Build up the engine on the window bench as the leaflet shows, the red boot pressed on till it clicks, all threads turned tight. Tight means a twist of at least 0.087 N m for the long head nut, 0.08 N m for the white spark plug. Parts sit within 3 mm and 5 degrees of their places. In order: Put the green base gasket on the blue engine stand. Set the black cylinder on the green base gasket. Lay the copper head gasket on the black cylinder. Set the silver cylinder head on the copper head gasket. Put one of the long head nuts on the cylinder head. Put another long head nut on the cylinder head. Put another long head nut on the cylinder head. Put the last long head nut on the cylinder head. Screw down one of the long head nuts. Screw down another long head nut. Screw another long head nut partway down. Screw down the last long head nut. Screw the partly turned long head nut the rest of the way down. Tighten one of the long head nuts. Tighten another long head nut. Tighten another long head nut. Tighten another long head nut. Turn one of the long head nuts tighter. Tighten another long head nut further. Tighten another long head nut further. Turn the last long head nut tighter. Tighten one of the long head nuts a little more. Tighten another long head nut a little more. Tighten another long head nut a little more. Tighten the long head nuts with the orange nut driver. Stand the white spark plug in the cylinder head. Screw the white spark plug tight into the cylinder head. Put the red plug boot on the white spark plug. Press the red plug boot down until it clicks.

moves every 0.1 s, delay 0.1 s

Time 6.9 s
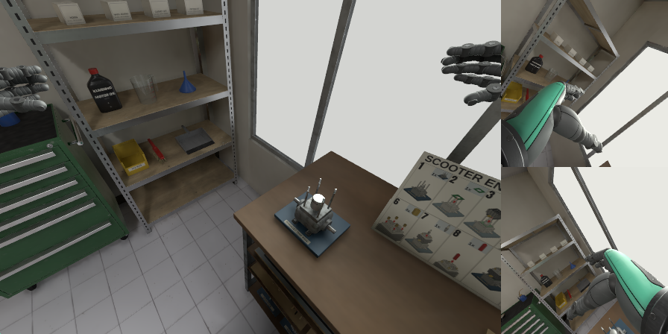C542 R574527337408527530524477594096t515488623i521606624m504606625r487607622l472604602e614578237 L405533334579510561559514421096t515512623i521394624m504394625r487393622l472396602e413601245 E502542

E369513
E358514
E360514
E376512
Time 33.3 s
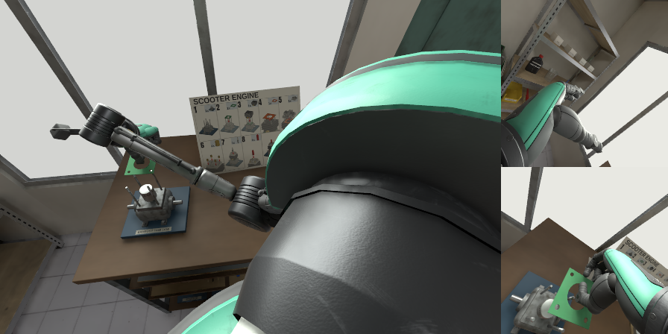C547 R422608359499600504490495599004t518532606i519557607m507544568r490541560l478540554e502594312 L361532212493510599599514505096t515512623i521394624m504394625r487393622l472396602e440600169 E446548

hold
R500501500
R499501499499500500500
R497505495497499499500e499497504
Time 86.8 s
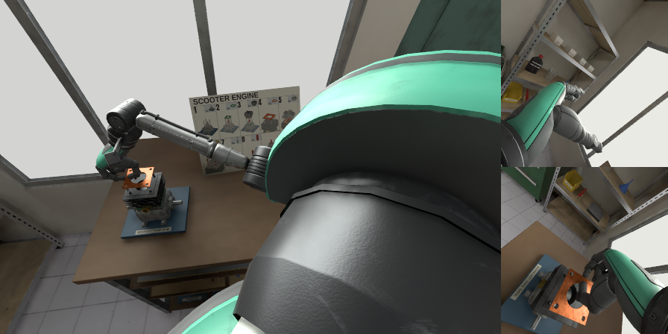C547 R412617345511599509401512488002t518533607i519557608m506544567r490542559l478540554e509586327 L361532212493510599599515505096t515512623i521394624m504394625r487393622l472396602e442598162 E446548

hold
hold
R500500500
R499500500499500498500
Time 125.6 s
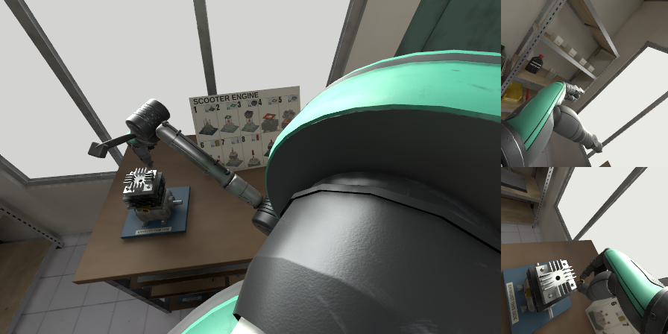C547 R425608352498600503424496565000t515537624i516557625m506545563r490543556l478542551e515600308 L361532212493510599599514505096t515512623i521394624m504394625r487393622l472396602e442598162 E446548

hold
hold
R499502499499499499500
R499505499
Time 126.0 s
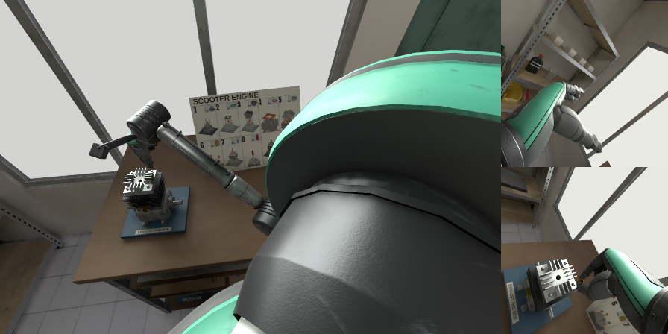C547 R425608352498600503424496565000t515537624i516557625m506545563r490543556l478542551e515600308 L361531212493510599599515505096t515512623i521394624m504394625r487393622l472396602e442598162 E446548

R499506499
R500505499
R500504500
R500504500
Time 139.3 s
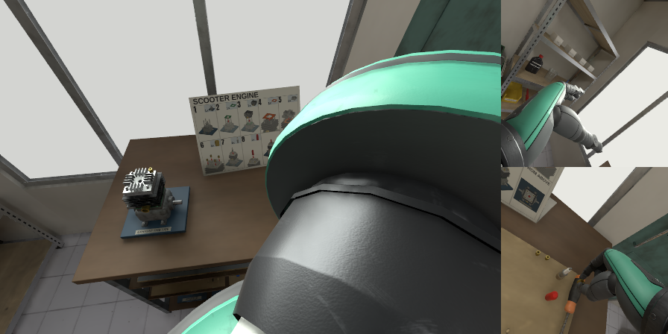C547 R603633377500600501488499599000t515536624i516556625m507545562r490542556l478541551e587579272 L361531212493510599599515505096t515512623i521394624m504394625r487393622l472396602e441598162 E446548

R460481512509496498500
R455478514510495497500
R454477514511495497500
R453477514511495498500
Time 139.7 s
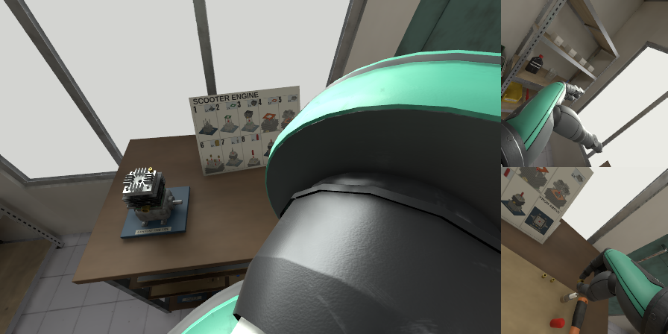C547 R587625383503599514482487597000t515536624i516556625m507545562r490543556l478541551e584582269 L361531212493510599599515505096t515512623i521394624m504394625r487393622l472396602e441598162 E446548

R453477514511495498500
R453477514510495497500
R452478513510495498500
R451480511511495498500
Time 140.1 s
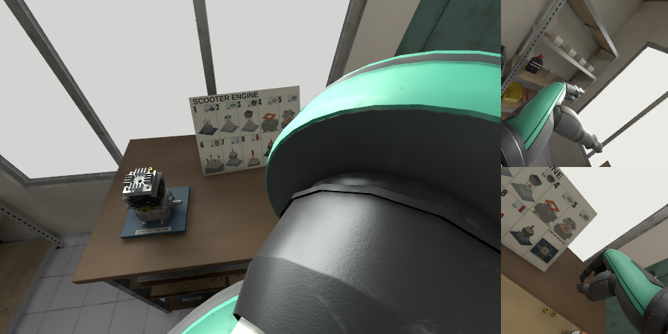C547 R566615389506595530474472592000t515536624i516556625m507545562r490543556l478541551e579587270 L361531212493510599599515505096t515512623i521394624m504394625r487393622l472396602e441598162 E446548

R450483508511495498500
R449486505508494499500
R448488502506494500500e491508509
R447490499503493502500e498502512
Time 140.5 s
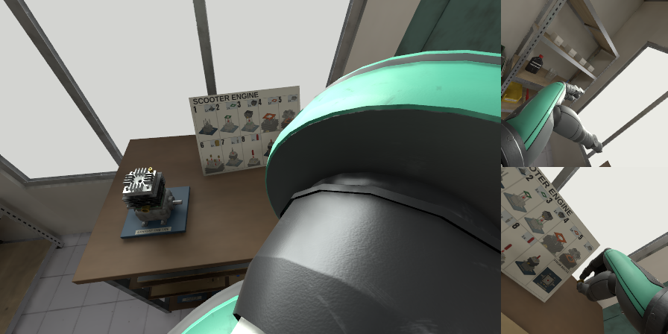C547 R545607393505590544466460585000t515536624i516556625m507545562r490543556l478541551e572593272 L361531212493510599599515505096t515512623i521394624m504394625r487393622l472396602e441598162 E446548

R447494496500492503500e496504513
R447496493499492503500e489507512
R447499491499493503500e485510509
R447500490499493504500t503513496
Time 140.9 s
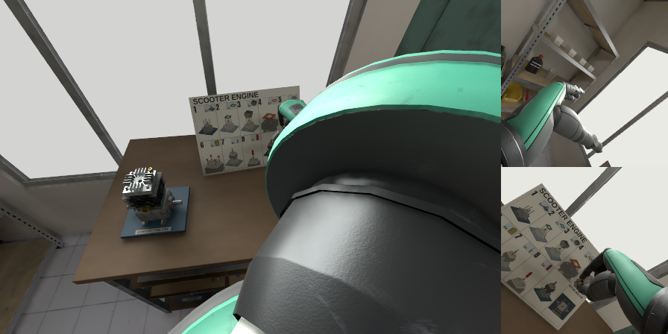C547 R521604391497589546458457580000t515536624i516556625m507545562r490543556l478541551e569596277 L361531212493510599599515505096t515512623i521394624m504394625r487393622l472396602e441598162 E446548

R447500489499493504500
R448499489499493503500
R448500490499492503500
R448500489499492503500
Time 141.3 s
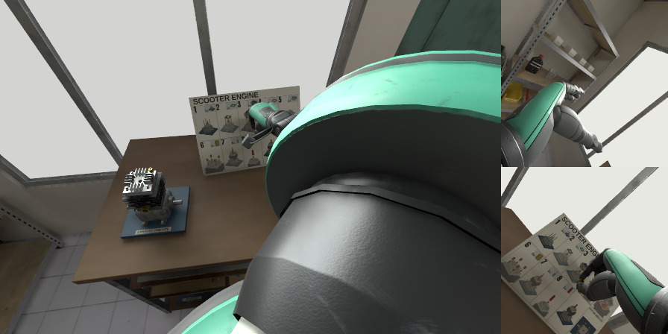C547 R498604387489589544453456576000t516537624i516556625m507545562r490543556l478541551e561600282 L361531212493510599599515505096t515512623i521394624m504394625r487393622l472396602e441598162 E446548

R448500488499493504500
R448500486499493504500
R448500484499492503500e484504512
R450499481498493501500e489501518
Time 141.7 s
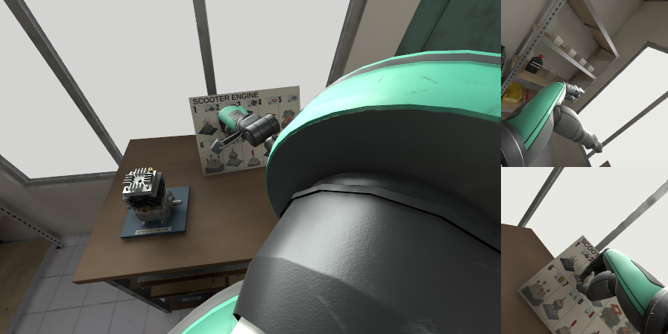C547 R475604381480589542447455571000t516537624i516556625m507545562r490543556l478541551e551604286 L361531212493510599599515505096t515512623i521394624m504394625r487393622l472396602e441598162 E446548

R452499478496493500500
R453499475494494497500
R453500472492494494500
R454499468491494493500
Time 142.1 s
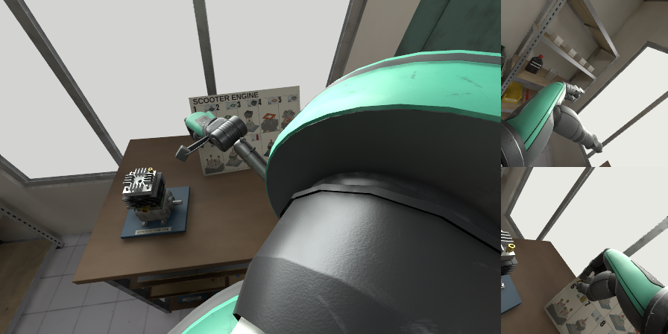C547 R454604371477591534439459568000t516537624i516556625m507545562r490543556l478541551e542605292 L361531212493510599599515505096t515512623i521394624m504394625r487393622l472396602e441598162 E446548

R456498466491494493500e471497522
R458498465491494493500e471495522
R460500466491495493500e465495515
R458499464491494494500e465492516
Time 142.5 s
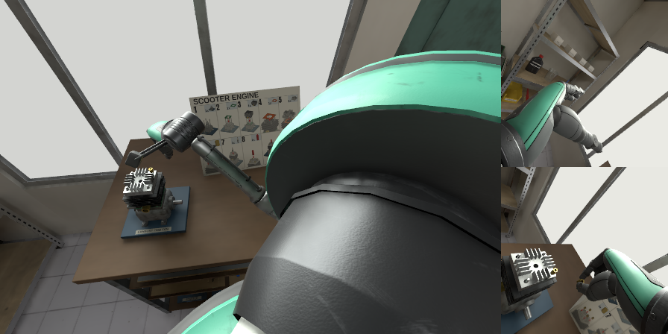C547 R436604356486597521430475567000t516537624i516556625m507545562r490543556l478541551e528604301 L361531212493510599599514505096t515512623i521394624m504394625r487393622l472396602e442598162 E446548

R458498464491494494500e467487522
R461499467492495493500e467486519
R467501472493495494500e471487514
R479507482495497497500e486491511
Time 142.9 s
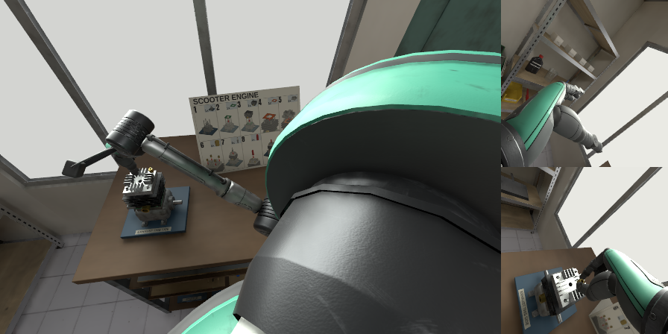C547 R419604340495600509423491563000t516537624i516556625m507545562r490543556l478541551e513599308 L361531212493510599599515505096t515512623i521394624m504394625r487393622l472396602e441598162 E446548

R491511492e498497506
R498509498e502500501
hold
hold
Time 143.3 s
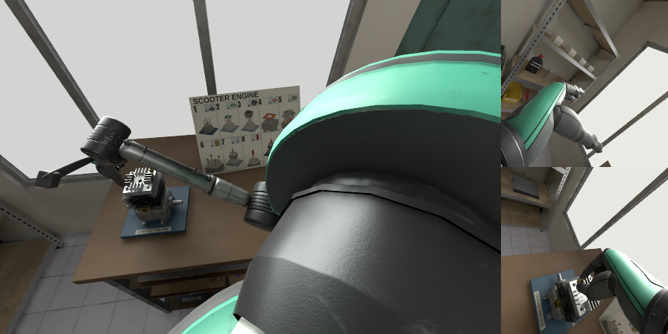C547 R413608335499600504421496562000t516537624i516556625m507545562r490543556l478541551e509597311 L361531212493510599599515505096t515512623i521394624m504394625r487393622l472396602e441598162 E446548

R500500501500499500500
hold
R500499500
R500500500
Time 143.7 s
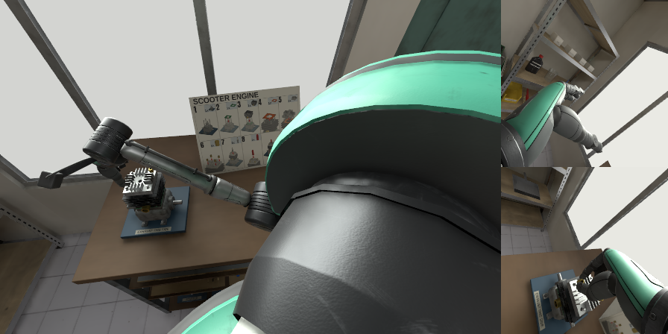C547 R413608335499600504421496561000t516537624i516556625m507545562r490543556l478541551e510597311 L361531212493510599599515505096t515512623i521394624m504394625r487393622l472396602e441598162 E446548

R501503502499501500500
R501506505
R500506504
R500505502
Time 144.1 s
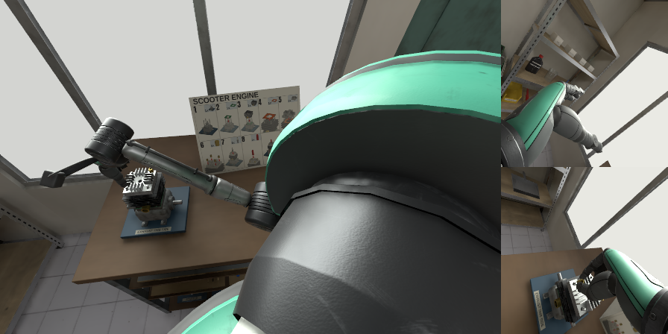C547 R413609336499600503421497562000t516537624i516556625m507545562r490543556l478541551e510597311 L361531212493510599599515505096t515512623i521394624m504394625r487393622l472396602e441598162 E446548

R500505500
R500504500
R500504500
R500504500
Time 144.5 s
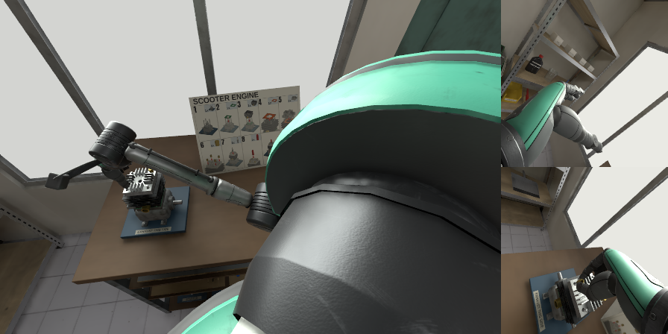C547 R413611337499600503421497562000t516537624i516556625m507545562r490543556l478541551e511598311 L361531212493510599599515505096t515512623i521394624m504394625r487393622l472396602e441598162 E446548

R500504500
R501504500
R501504500
hold
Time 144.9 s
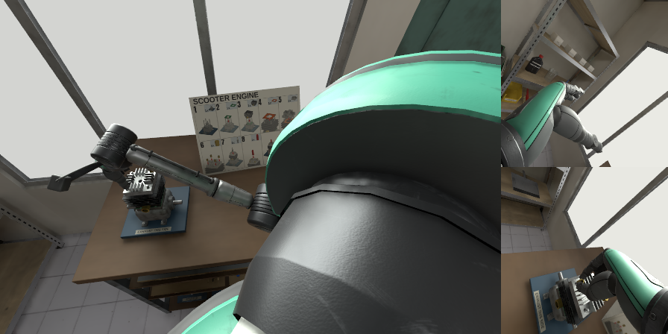C547 R413613337498600504421496561000t516537624i516557625m507545562r490543556l478541551e511598310 L361531212493510599599515505096t515512623i521394624m504394625r487393622l472396602e441598163 E446548

hold
hold
R500500501
hold
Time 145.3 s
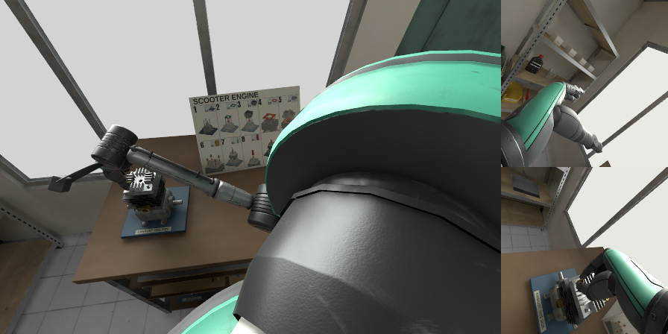C547 R413613337498600504421496562000t516537624i516557625m507545562r490543556l478541551e511598310 L361531212493510599599515505096t515512623i521394624m504394625r487393622l472396602e441598163 E446548

hold
hold
hold
Rt501512496i502488496
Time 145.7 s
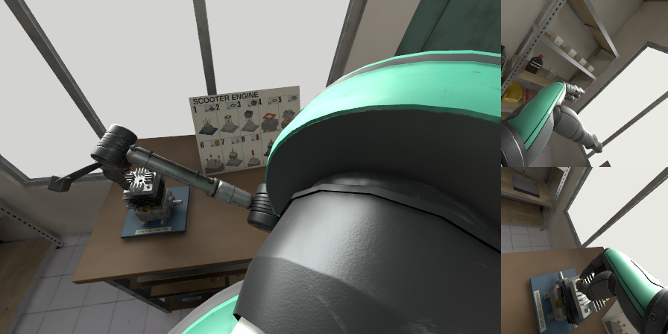C547 R413613337499600503421497562000t516537624i516556625m507545562r490543556l478541551e511598310 L361531212493510599599515505096t515512623i521394624m504394625r487393622l472396602e441598162 E446548

hold
hold
Rt500508497i501492497
R500500500t500502499i500498499
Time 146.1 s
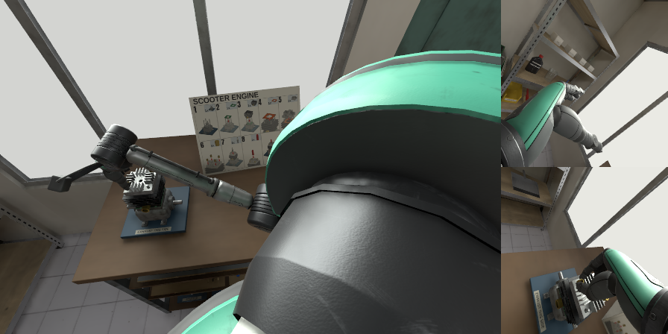C547 R413613337499600503421497562000t516537624i517557626m507545562r490543556l478541551e511598310 L361531212493510599599515505096t515512623i521394624m504394625r487393622l472396602e441598162 E446548

Rt500499500i500501500
Rt500499500i500502500
Rt500498500i500502500
Rt500497500i499503500
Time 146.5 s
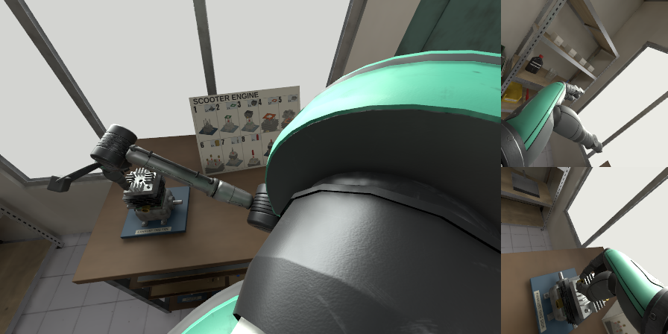C547 R413613337499600504421497562001t516536624i517558625m507545562r490543556l478541551e511598310 L361531212493510599599515505096t515512623i521394624m504394625r487393622l472396602e441598162 E446548

Rt500494500i499506500m500500502r500499502l500499501
Rt499493500i498507500m500499505r500499504l500499503
Rt498492501i498508501m500497506r500498508
Rt498492501i498508501m500500505r500499506l501499506
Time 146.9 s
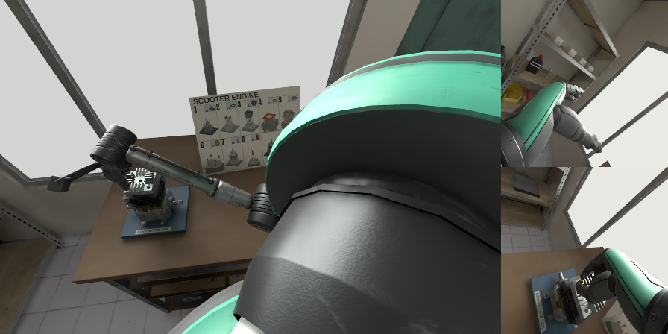C547 R413613337499600503421497562005t517532624i516560624m507544566r490541558l478540553e511598310 L361531212493510599599515505096t515512623i521394624m504394625r487393622l472396602e441598163 E446548

R501499500i498508501m500500503l500500504
R504494496t498496500m500500502r500500502l500500503
R506488491t499501500i500499500m499500505r500500503l500499503
R505486489t500508499i501492499m499500503r500500501l501499501
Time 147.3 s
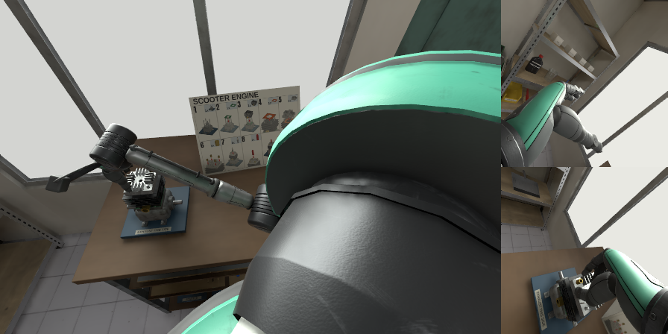C547 R414611335499600503421497562015t515526624i515568625m507543570r490541564l478540557e511598310 L361531212493510599599515505096t515512623i521394624m504394625r487393622l472396602e442598162 E446548

R504488491t501513497i502488497m500500499r500500498l501500498
R502493495t500501500i500499500m500500502r500500501l501500501
Rt500502500i500498500m500500501r500500501l500500501
Rt500495502i499505502m500500502
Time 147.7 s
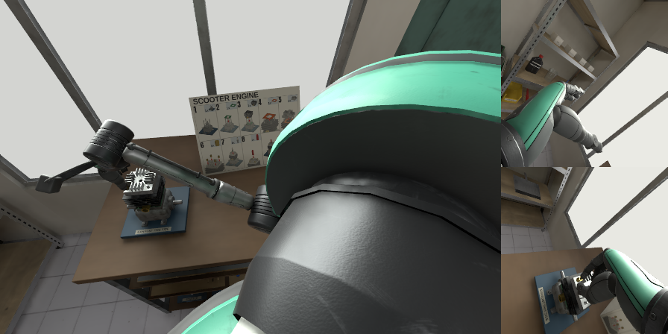C547 R415607332498600504421497562003t515534623i516561624m506543572r490540565l479539558e511598310 L361531212493510599599515505096t515512623i521394624m504394625r487393622l472396602e441598163 E446548

Rt500497501m500500501r500500501l500500501
R503500501500500501500t500495501i499504501
R514499504502501503500t500497500i500502500
R527500508505502506500
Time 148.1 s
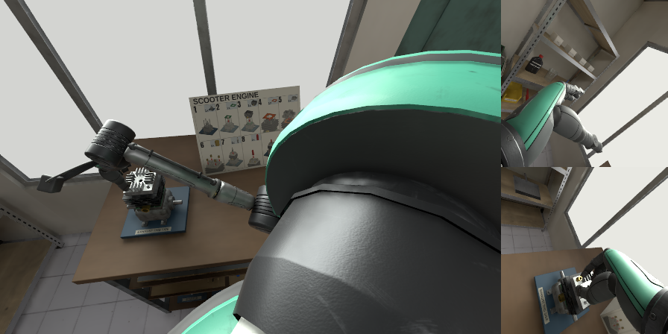C547 R417607333497600504421496562009t515529625i515564626m506543574r490540566l479539560e512598309 L361531212493510599599515505096t515512623i521394624m504394625r487393622l472396602e442598162 E446548

R540501512507503508500
R549501514509503510500
R554501515511503511500
R555502515511503511500
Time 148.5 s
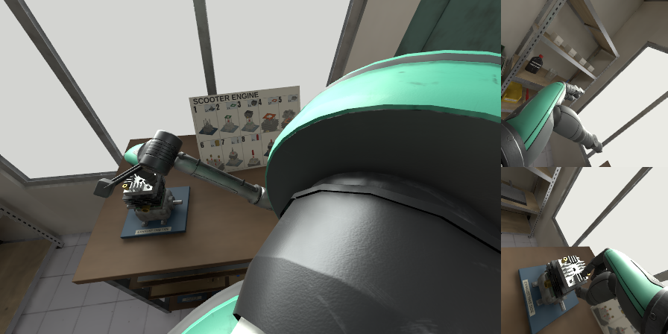C547 R434607338484598515426478563010t515528624i515565625m506543574r490540566l479539560e532601308 L361531212493510599599515505096t515512623i521394624m504394625r487393622l472396602e441598162 E446548

R555505515511503511500
R554508515510504510500
R553510515508504506500
R552514516506504501500
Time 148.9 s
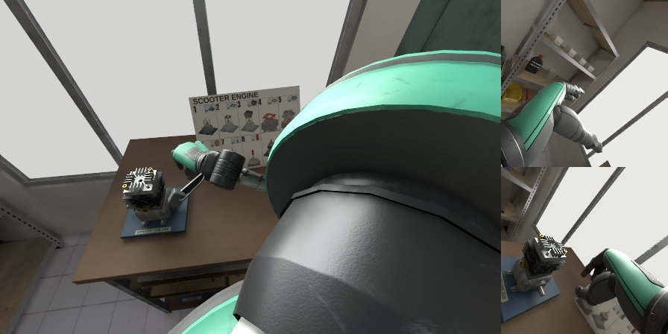C547 R456609345470591530434458562010t515528624i515565625m506543574r490540566l479539560e565595298 L361531212493510599599515505096t515512623i521394624m504394625r487393622l472396602e441598162 E446548

R551517516505504497500e538473475
R550520516503505495500e531474478
R548522516502505495500
R548524516502505494500
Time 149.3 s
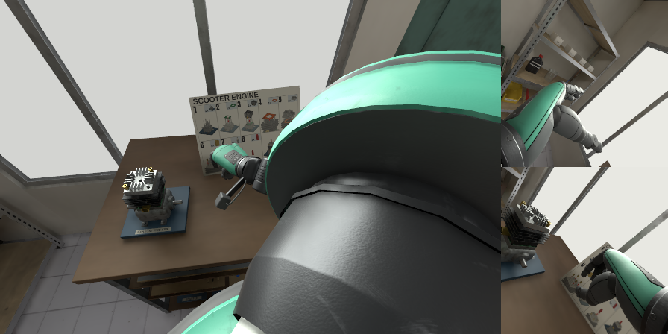C547 R478617353475590537437456564010t515528624i515565625m506543574r490540566l479539560e583583286 L361531212493510599599515505096t515512623i521394624m504394625r487393622l472396602e441598162 E446548

R548525515502504494500
R547525515502504494500
R547524515503505494500
R547524515503505494500
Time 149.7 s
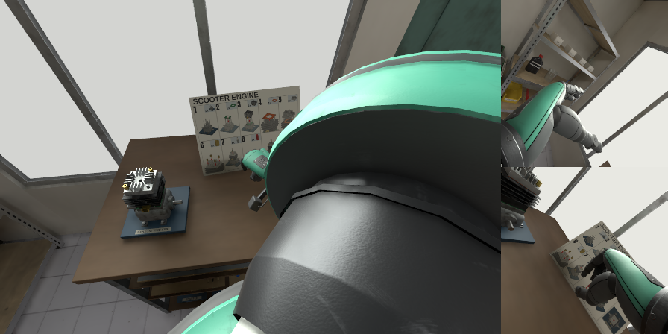C547 R499627360485590541437459566010t515528624i515565625m506543574r490540566l479539560e589575278 L361531212493510599599515505096t515512623i521394624m504394625r487393622l472396602e441598162 E446548

R547524515502505495500
R548522515502505495500
R549519515502504494500
R547515515501504495500
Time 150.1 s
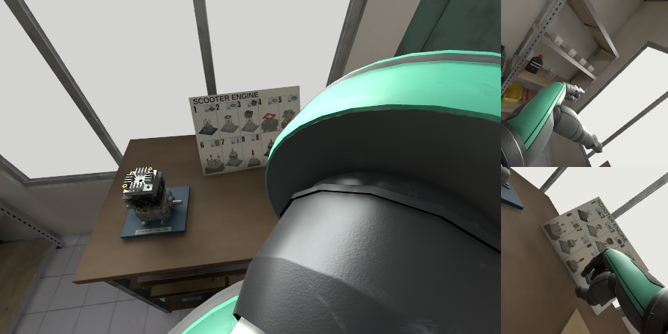C547 R520637366495589545439462569010t515528624i515565625m506543574r490540566l479539560e591573270 L361531212493510599599515505096t515512623i521394624m504394625r487393622l472396602e441598162 E446548

R539510513497503497500
R530506512493503499500
R526504512492503500500e510484516
R527503511492502500500e504493506
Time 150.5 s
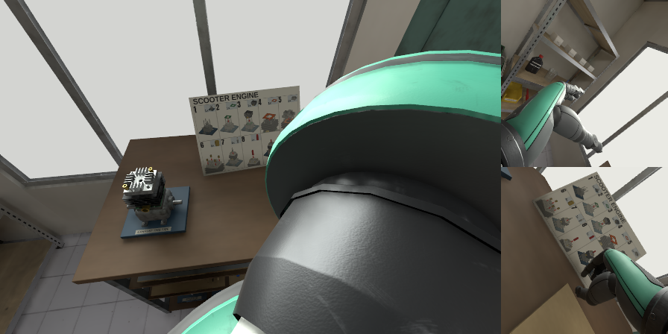C547 R537642372500592540441468574010t515528624i515565625m506543574r490540566l479539560e594567274 L361531212493510599599515505096t515512623i521394624m504394625r487393622l472396602e441598162 E446548

R527501510492502500500e501498502
R527500510491502501500e500500503
R526500510491502501500e501499505
R529501511491502500500e501498509
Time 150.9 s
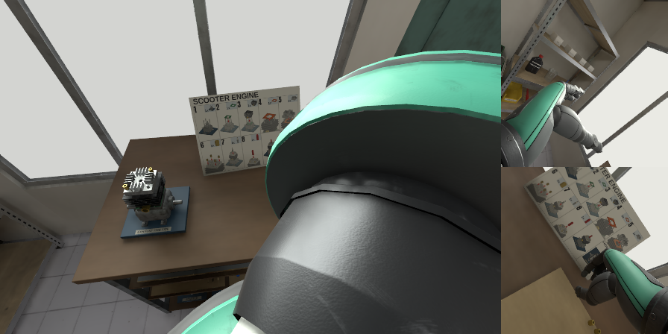C547 R548643376500596527443478579010t515528624i515565625m506543574r490540566l479539560e596564276 L361531212493510599599515505096t515512623i521394624m504394625r487393622l472396602e441598162 E446548

R540501515487503500500e501497514
R548500518485504501500e497505516
R547501517485503502500e491518516
R538505513487502501500e488523515
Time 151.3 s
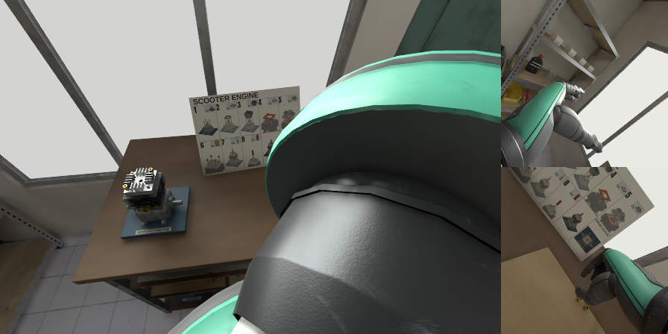C547 R566643382500600508446493584010t515528624i515565625m506543574r490540566l479539560e596565282 L361531212493510599599515505096t515512623i521394624m504394625r487393622l472396602e442598162 E446548

R521511507493501500500e487523510
R507514502e488519503
R501510499e493510500
Re498503500
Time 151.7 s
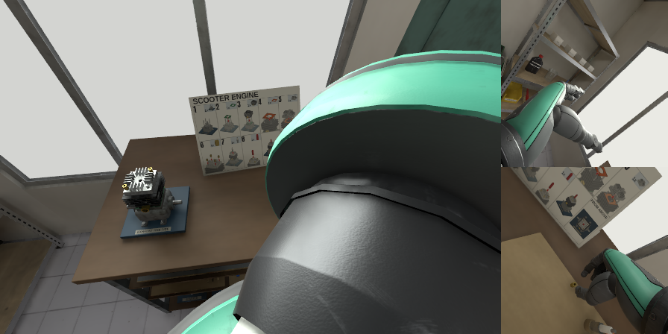C547 R574647384499600499447500585010t515528624i515565625m506543574r490540566l479539560e590574286 L361531212493510599599515505096t515512623i521394624m504394625r487393622l472396602e441598162 E446548

hold
hold
R500501500500501500500
R500503500
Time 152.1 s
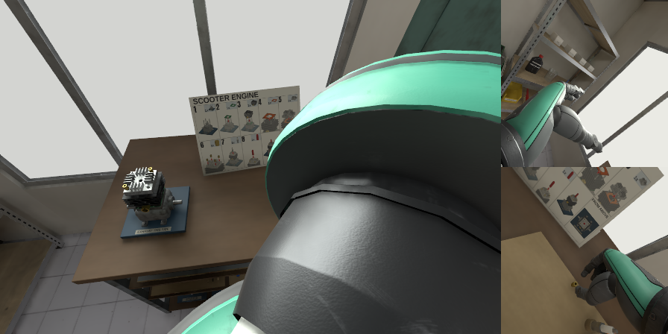C547 R574648384500600500447500585010t515528624i515565625m506543574r490540566l479539560e590575286 L361531212493510599599515505096t515512623i521394624m504394625r487393622l472396602e441598162 E446548

R500504500500501500500
R500505501500501500500
R500506501500501500500
R500506501
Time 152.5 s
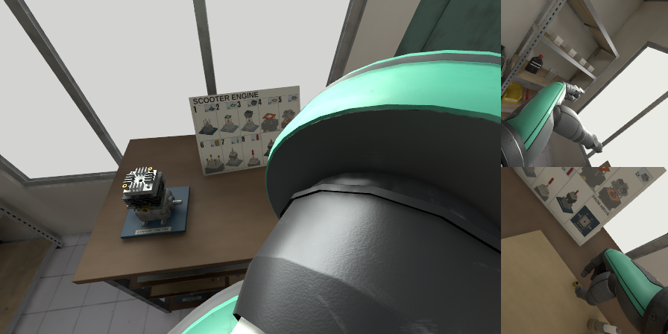C547 R574650385500600499449500586010t515528624i515565625m506543574r490540566l479539560e589575286 L361531212493510599599515505096t515512623i521394624m504394625r487393622l472396602e441598162 E446548

R500505500500501500500
R500505500
R500505500
R500505500
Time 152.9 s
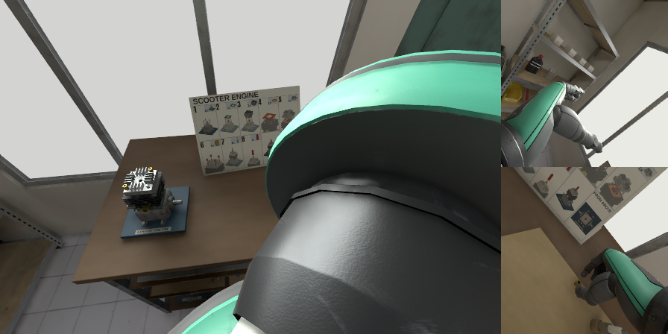C547 R574652385500600499449500586010t515528624i515565625m506543574r490540566l479539560e588577286 L361531212493510599599515505096t515512623i521394624m504394625r487393622l472396602e441598162 E446548

R500505500
R500505500
R500505500
R500504500
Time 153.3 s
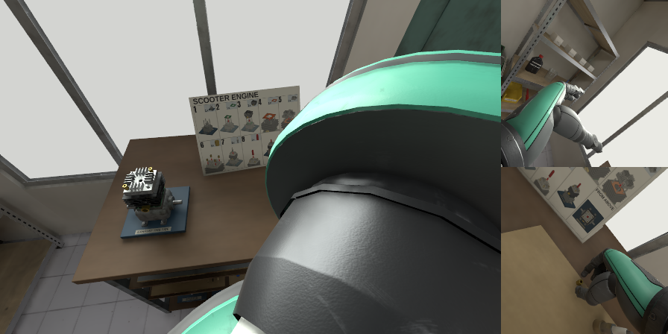C547 R574655385500600499449500586010t515528624i515565625m506543574r490540566l479539560e587578287 L361531212493510599599515505096t515512623i521394624m504394625r487393622l472396602e441598162 E446548

R500504500
R500505500
R500505500
R500505500
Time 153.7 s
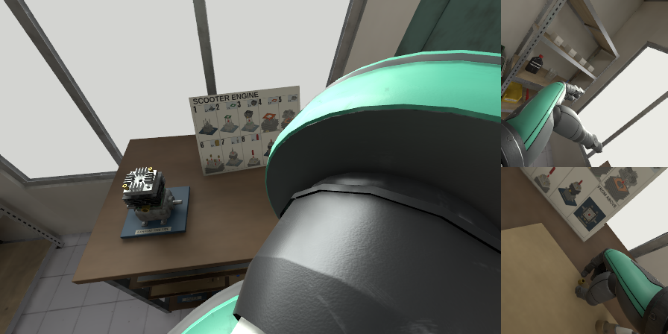C547 R574656385500600500449500586011t515528624i515565625m506543574r490540566l479539560e587578287 L361531212493510599599515505096t515512623i521394624m504394625r487393622l472396602e441598162 E446548

R500500500
hold
R500500501
hold
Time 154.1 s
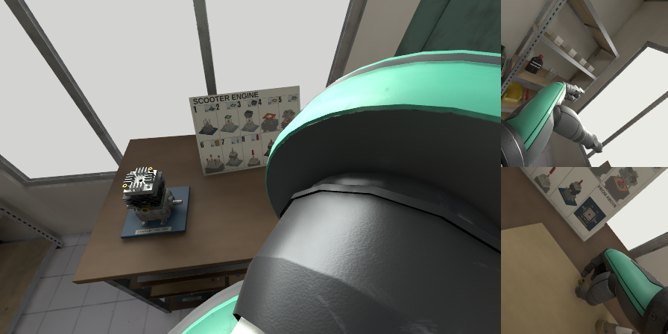C547 R574656385500600499449500586011t515528624i515565625m506543574r490540566l479539560e587578288 L361531212493510599599515505096t515512623i521394624m504394625r487393622l472396602e441598162 E446548

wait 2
R500498500t500505500i500495500
R500496500
Rt500505500i500495500
Rt500504500i501494500
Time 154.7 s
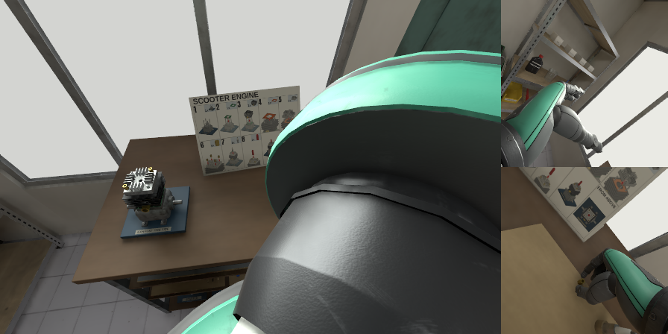C547 R574656385500600500449500586006t515531624i515561626m506543574r490540566l479539560e587578287 L361531212493510599599515505096t515512623i521394624m504394625r487393622l472396602e441598162 E446548

Rt500504500i501495500
Rt500504500i501494500
Rt500501499i500497499
Rt501505498i501493497m500500499r500500499l500500499
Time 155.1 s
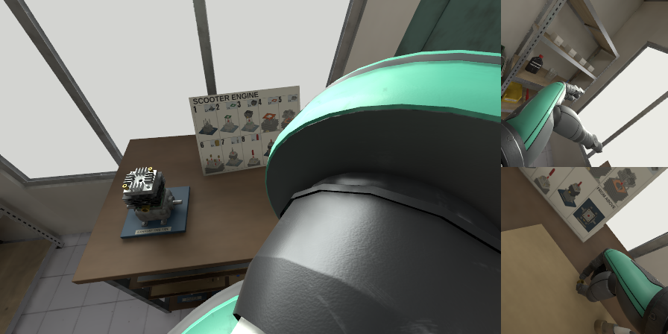C547 R574655385500600500449500586001t515535625i516557626m506543574r490540566l479539560e587578287 L361531212493510599599515505096t515512623i521394624m504394625r487393622l472396602e441598162 E446548

Rt501510497i502490496m500500497r500500497l500500497
Rt501512496i502489496l501500497
R500499501m500500497r500500497
R500494501m500500497r500500497l501501497
